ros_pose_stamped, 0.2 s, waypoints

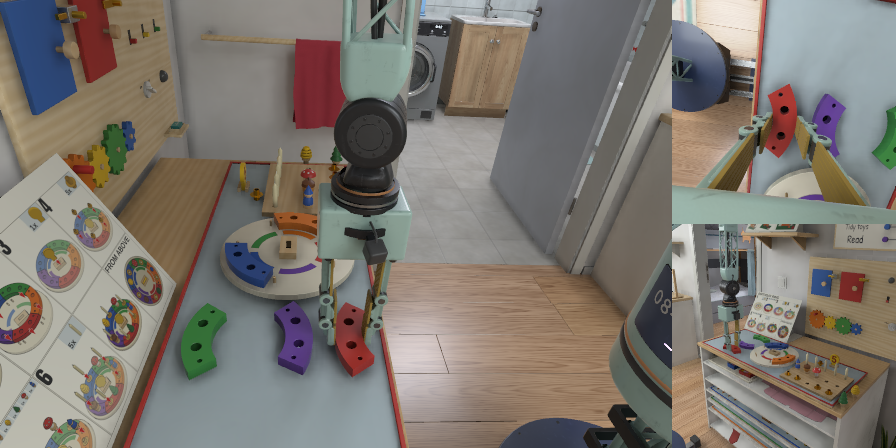R 591 -78 45, 0 0 -100, 100 0 0, 44. Base. Camera 669 435 557, -7 -85 -52, -100 5 6
pose: {position: {x: 0.5912, y: -0.0778, z: 0.0447}, orientation: {x: 0.706, y: 0.708, z: 0.001, w: 0.002}}
gripper: {position: 0.0443}
base: {forward: 0.0000, left: 0.0000, turn_left: 0.000}

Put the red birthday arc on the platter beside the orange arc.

pose: {position: {x: 0.5912, y: -0.0831, z: 0.0718}, orientation: {x: 0.678, y: 0.735, z: 0.001, w: 0.001}}
gripper: {position: 0.0350}
base: {forward: -0.0003, left: 0.0001, turn_left: 0.000}
